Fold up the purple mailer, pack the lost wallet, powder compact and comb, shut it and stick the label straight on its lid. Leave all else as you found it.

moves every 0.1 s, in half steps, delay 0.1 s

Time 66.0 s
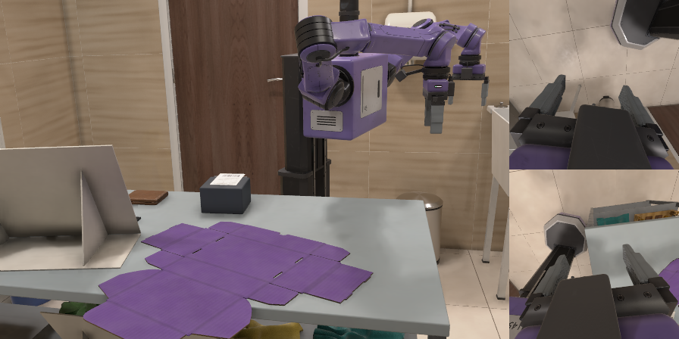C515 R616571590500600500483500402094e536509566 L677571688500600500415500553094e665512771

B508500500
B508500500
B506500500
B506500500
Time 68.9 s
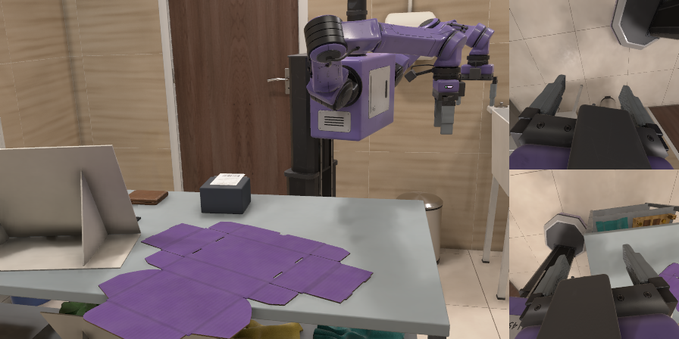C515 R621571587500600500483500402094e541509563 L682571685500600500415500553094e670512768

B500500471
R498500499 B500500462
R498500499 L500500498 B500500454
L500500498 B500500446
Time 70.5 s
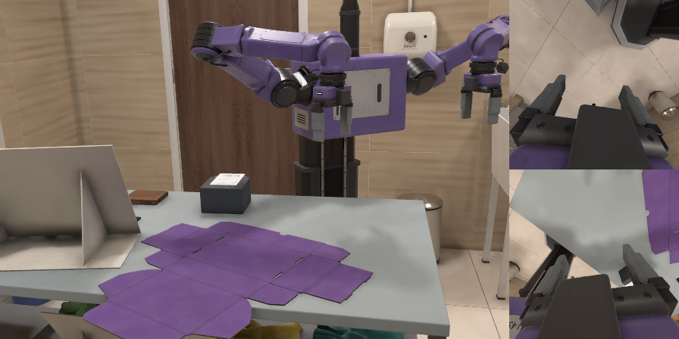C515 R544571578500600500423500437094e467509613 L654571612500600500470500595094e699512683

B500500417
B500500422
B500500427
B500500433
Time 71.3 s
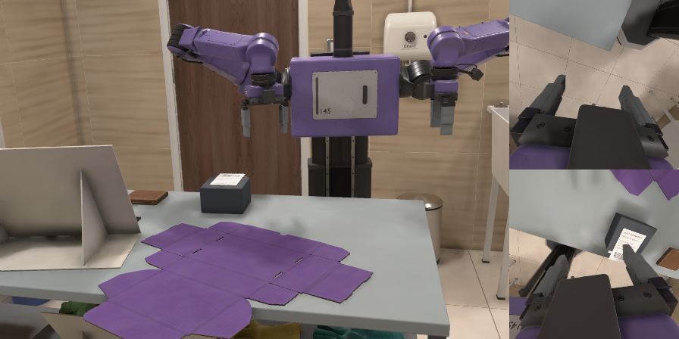C515 R503571598500600500404500473094e446509660 L617571585500600500510500599094e687512632

B500500471
B500500480
B500500490
R502500500 L502500500
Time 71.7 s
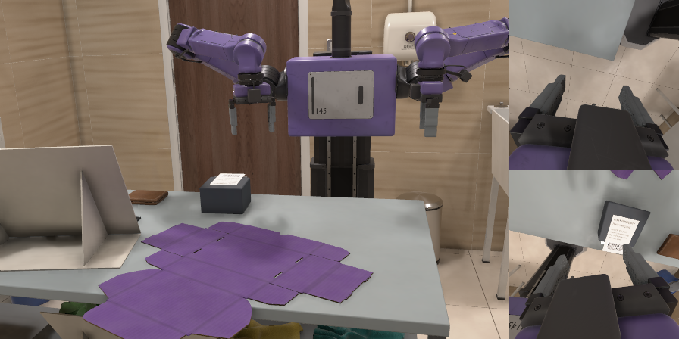C515 R496571604500600500402500481094e445509670 L609571582500600500519500598094e682512623

hold
hold
hold
hold
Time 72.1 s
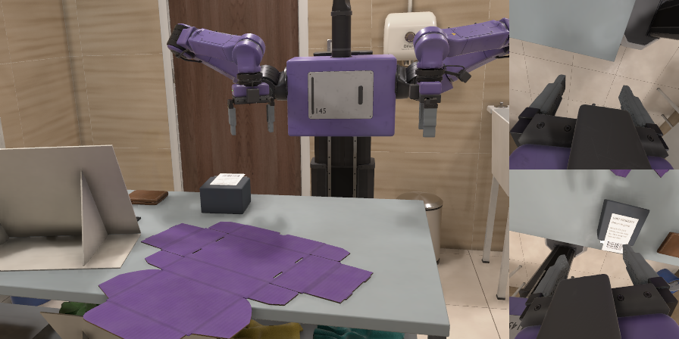C515 R495571604500600500402500482094e445509671 L609571582500600500519500598094e682512622

R492512461498500499500 L497512480500506500500
R484526421494502500481 L496524458498510500500
R478538388491502498500 L495534439498516500500
R475542376489502499470e518508425 L496538433498516500500
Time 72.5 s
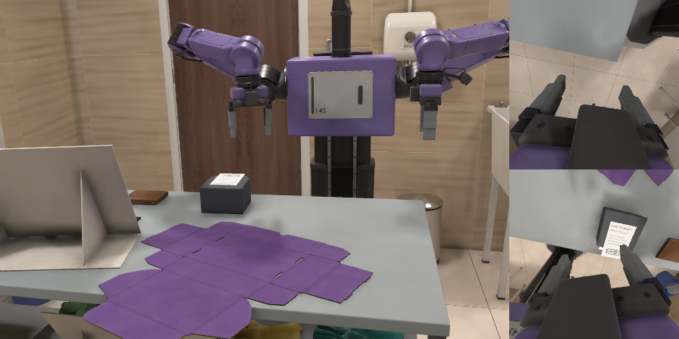C515 R494573597500600499402500482075e446508668 L608573578500600500523500597094e681512621

R475540376489500499500e518514423 L496538435496518501500
R474538381489500499500e520518423 L495536437496516501500
R474538381489502499500e524520424 L495534437496518501500
R474540379487502499500e528524423 L494534435497516503500
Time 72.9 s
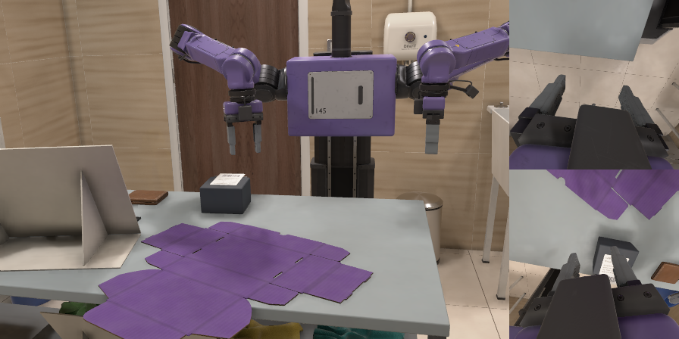C515 R490580577501600494402500482055e449509654 L607579567499600499532502595094e678514615

R475540376487502499500e530530424 L494536435497518503500
R475540376487502499500e532534424 L494536435497516503500
R476540380487502499500 L494536435496518501500
R474544381487502499500 L494536435496516501500
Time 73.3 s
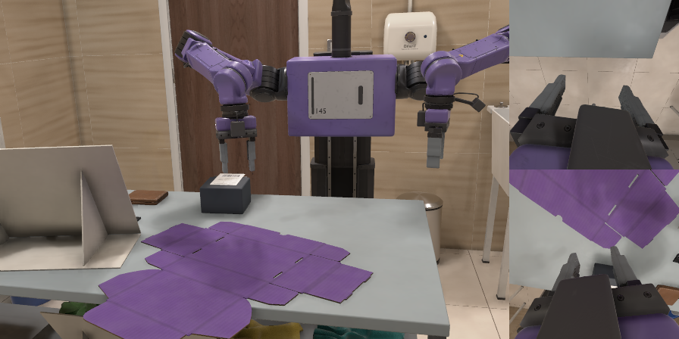C515 R486586556502599489401500484055e455514641 L607585556498600498541503591094e674516609

R475552385487502499500 L494536435496518501500
R472564389489502499500 L494536435496516501500
R473578402489502499500 L494536435496518501500e474526469
R472590414487502499500 L494536435494516501500e474530469
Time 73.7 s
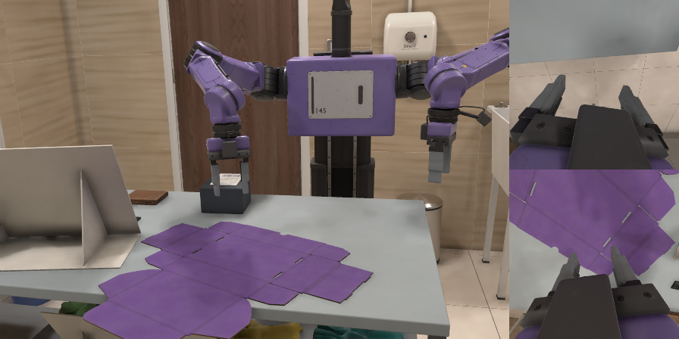C515 R482595538503599484401500485055e462521628 L606591546498600497550504586094e669519603

R471600427487500499500 L495536437497518503500
R472600437487500499500 L493532440496516501500
R479574458 L496522458496512501500
R488542478494502500500 L496512476
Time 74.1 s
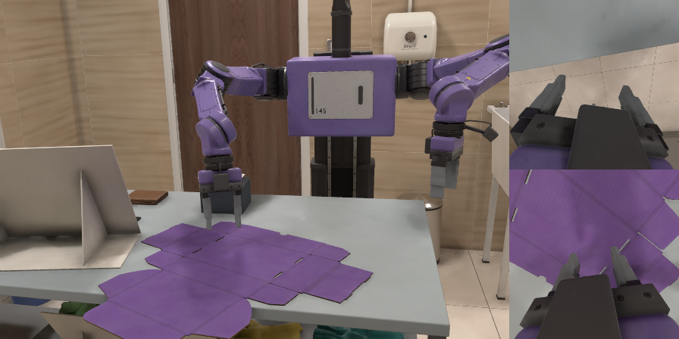C515 R477611525504597478401500485055e470535619 L605597535496600495558506581094e664524598

hold
hold
hold
hold
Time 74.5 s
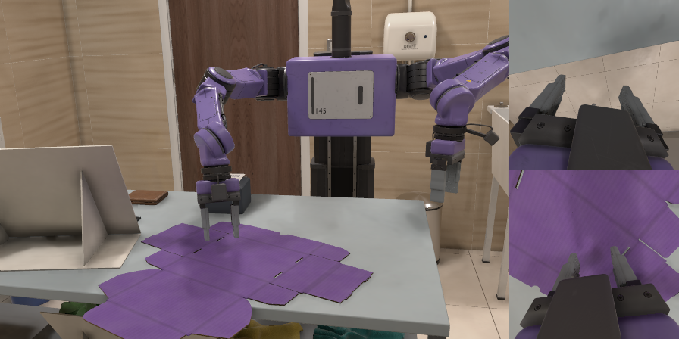C515 R477615524504597476401500486055e471539618 L605598534496600494560507580094e662525597

hold
hold
R500498500 L500498500
hold
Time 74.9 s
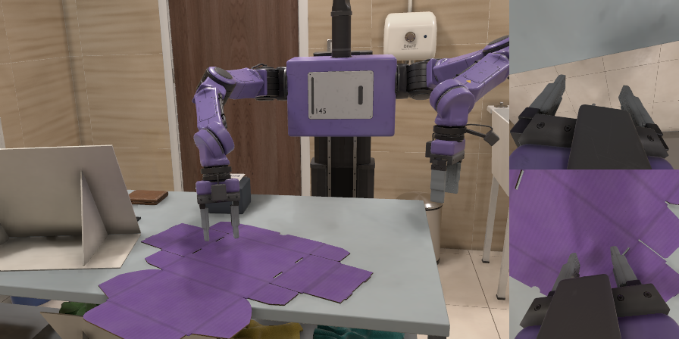C515 R476615524504597476401500486055e471539618 L605598533496600494560507580094e662525597

hold
hold
R500518498
R500534498 L500500500
R500546498
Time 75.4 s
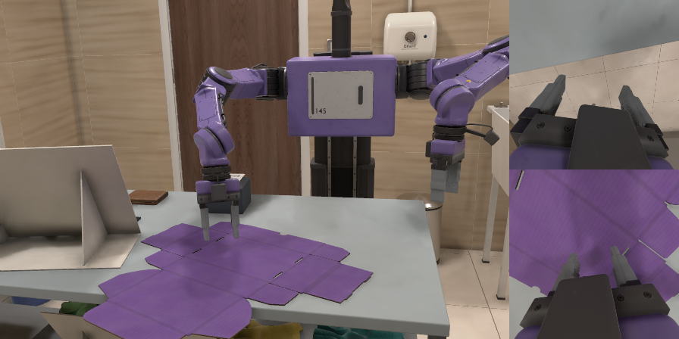C515 R476615523504597476401500486055e472539618 L605598533496600494560507580094e662525597

R504542499
R525528500e507514494
R549514500e509506494
R570508501
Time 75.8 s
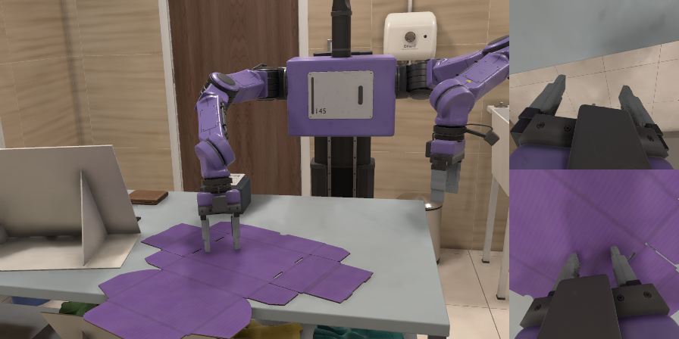C515 R477621523503597476401500486055e473543617 L604598533496600494560507580094e662525597

R581508500
R582508498
R584508497
R582508498
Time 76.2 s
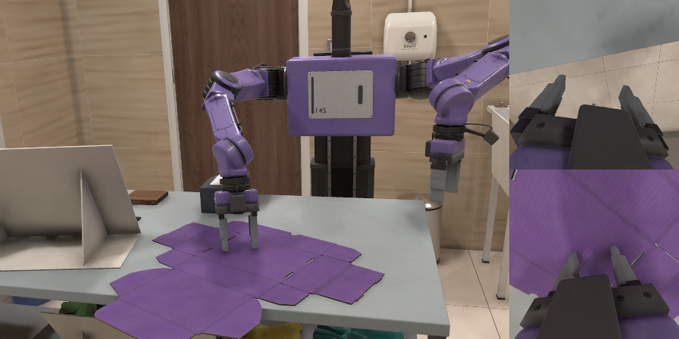C515 R488622523503597476401500486055e476542615 L604598533496600494560507580094e662525597

R582508500
R582508500
R581508500
R580508498
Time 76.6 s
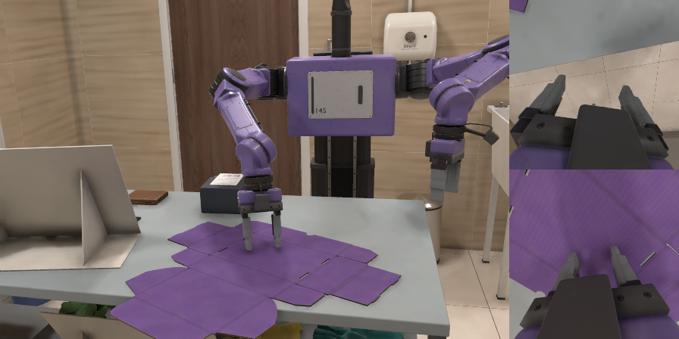C515 R501621524503597476401500486055e481540613 L604598533496600494560507580094e662525597

R581508500
R582508498e538510488
R582508498e540510488
R497502497
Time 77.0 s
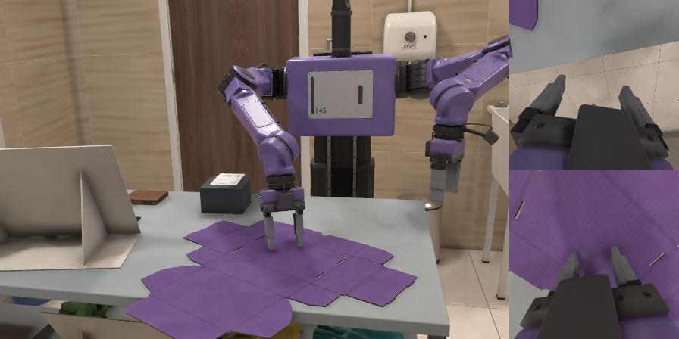C515 R513622524503597476401500486055e487539612 L605598533496600494560507580094e662525597

hold
hold
hold
R500502498
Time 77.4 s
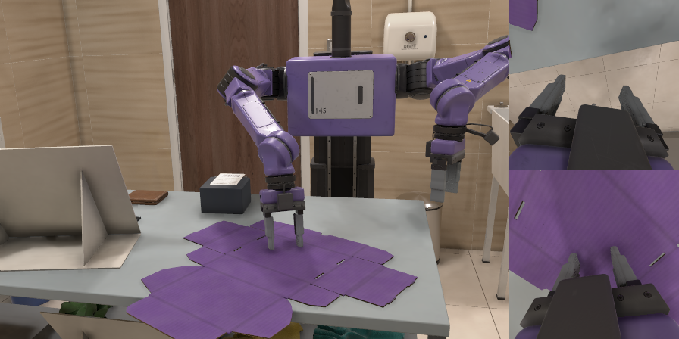C515 R512622523503597476401500486055e487539611 L605598533496600494560507580094e662525597

hold
R500504498
R506506500500498500500
R528506505500490500500
R552506510502482500500
R572506515502478501500
R578506515502476501500
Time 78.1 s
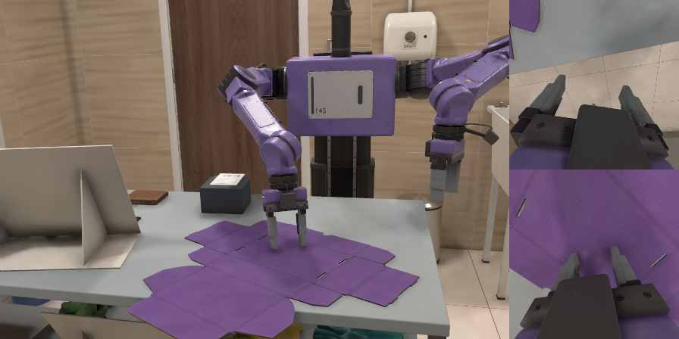C515 R515621524504597476402500482055e488539611 L604598533496600494560507580094e662525597

R579506517502476501500
R579506519502476500500
R576506522502476500500
R575506528502476500500e519500495
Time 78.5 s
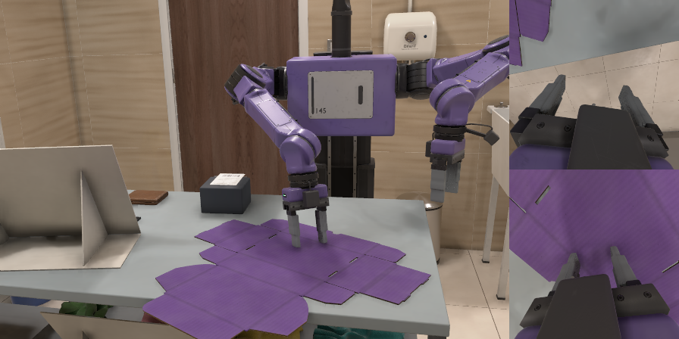C515 R528622527507597478405500469055e492538610 L604598533496600494560507580094e662525597

R572506531502476501500e513498501
R571506538502476501500
R567506543502476501500
R562506550502476500500
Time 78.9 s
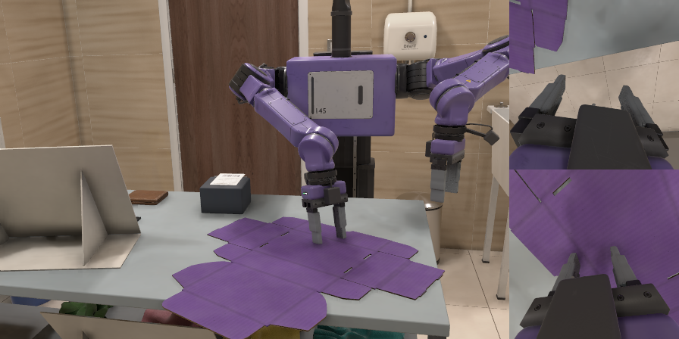C515 R540622532509598481410500456055e495537610 L604598533496600494560507580094e662524597

R557506554502476500500
R552506557502476501500
R550506560502476501500
R549506562502476501500e499488502
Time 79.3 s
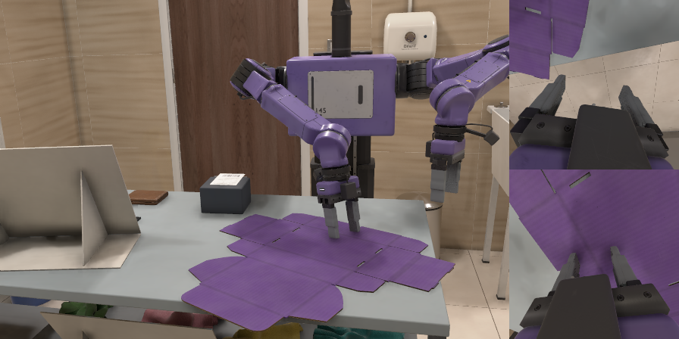C515 R550622540511598483417500444055e496534610 L605598533496600494560507580094e662524597

R547506564502476501500
R543502557500478502500
R531490540
R505480513500492500500
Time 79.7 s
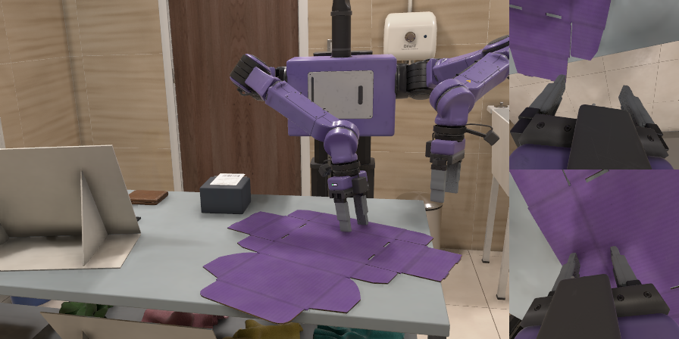C515 R557622551513598485425500434055e496531611 L604598533496600494560507580094e662525597

R464474478500494500500
R428480450502494500519
R403486436502494500500
R398492431502494501521 L489502505
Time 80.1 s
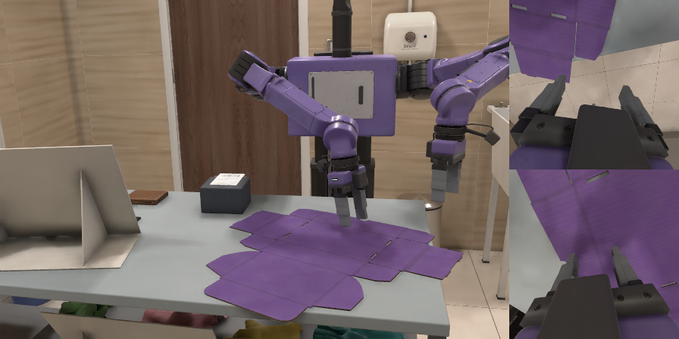C515 R555618550513598486429500430073e493529611 L605598533496600494560507580094e662525597

R398490431500492502500e469532502 L465510515500502500500
R400492432500492502500e477538500 L437516530500504500500
R399490433500492502500e485542498 L417520539500506500500
R407494441 L409520541500506500500
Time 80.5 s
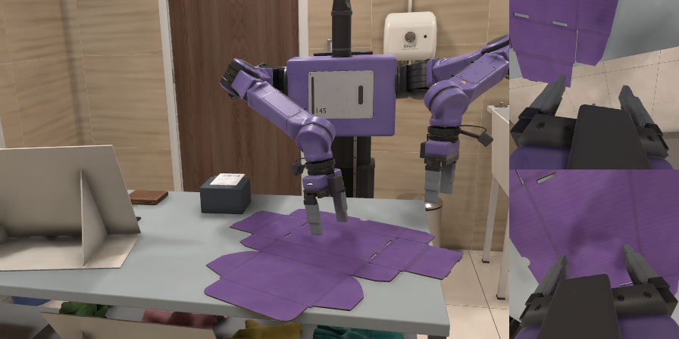C515 R538617538513598488432500427094e488535612 L600599535496600494560507579094e660524596

R436496460 L409520541500506500500
R470498481 L411522541500506500500
L412522543500506500500e446502481
L412522543500506502500
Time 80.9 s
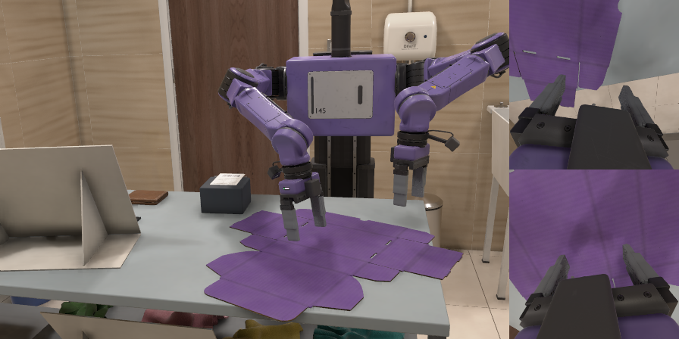C515 R526616530513598489433500425094e487540611 L585603542496600494563507577094e652523592

L409520541500506502500
L419518537
R500500500500498500500 L445512526
L474506513500502500500
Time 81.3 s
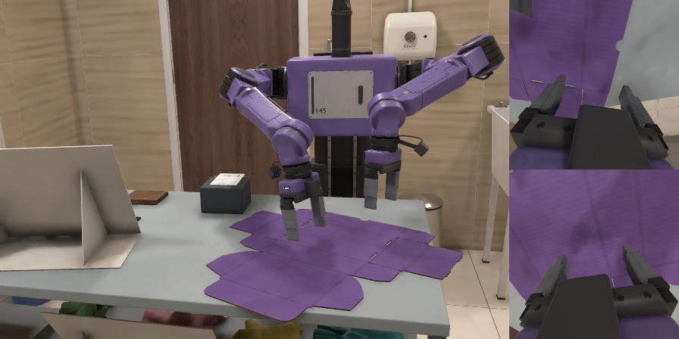C515 R526616530513598488433500425094e487540611 L570607548496600494565507575094e642523589

hold
L500500500
hold
hold
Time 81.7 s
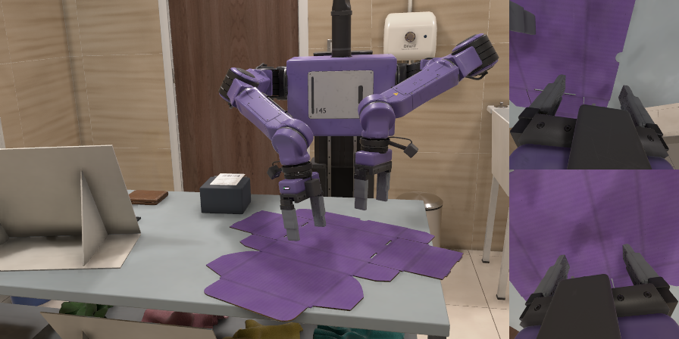C515 R526616530513598489434500425094e487540611 L567607550496600495566507575094e639523589

R502512501500494500500 L496514509500494500500
R507528502500486500500 L494532518502486501500
R509542502500486500500 L495556520502478501500e490520492
R506544500500490500500 L499574511502476501500e487532489
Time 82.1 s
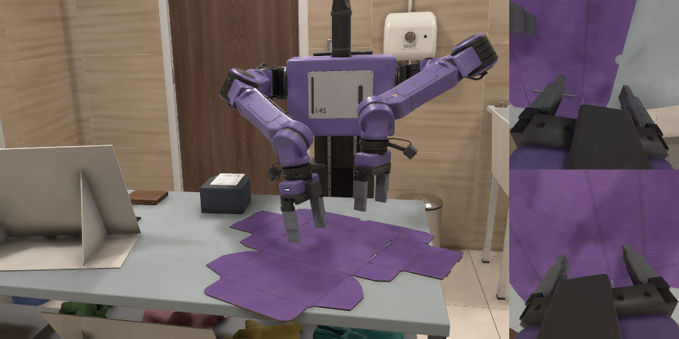C515 R526618530513599489436500423094e488541611 L566609551496600495564507577094e639524589

R502534500 L500574502500480500500e485534489
L500560498
R500518500 L497536497
L499518494
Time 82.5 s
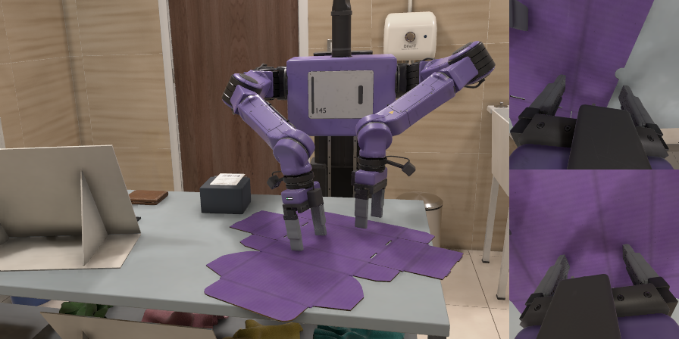C515 R527622530514598489439500420094e489544611 L566621553496600495554507584094e636529587

hold
hold
L493504489
L489502482500500502500
